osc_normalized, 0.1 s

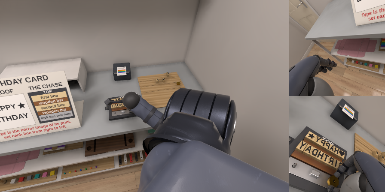R 378 -427 35, 0 1 -100, 54 -84 -1, 10, tips 17 29 124, 15 64 126, 7 45 64, -10 43 57, -22 41 51. L 611 228 99, 0 0 -100, -100 0 0, 96, tips 15 12 123, 21 -106 124, 4 -106 125, -13 -107 122, -28 -104 102. Base. Head -60 48. Camera 90 -68 654, 33 -58 -75, -87 -50 0

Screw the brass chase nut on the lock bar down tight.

[0.000, 0.000, 0.000, 0.000, 0.000, 0.000, 0.76, 0.003, -0.013, 0.004, 0.000, 0.016, 0.003, 0.000, 0.000, 0.000, 0.000, 0.000, 0.000, 0.000, 0.000, 0.000, 0.000, 0.000, 0.000, 0.000, 0.000, 0.000, -1.00, 0.000, 0.000, 0.000, 0.000, 0.000, 0.000, 0.000, 0.000, 0.000, 0.000, 0.000, 0.000, 0.000, 0.000, 0.000, 0.000, 0.000, 0.000, 0.000, 0.000]
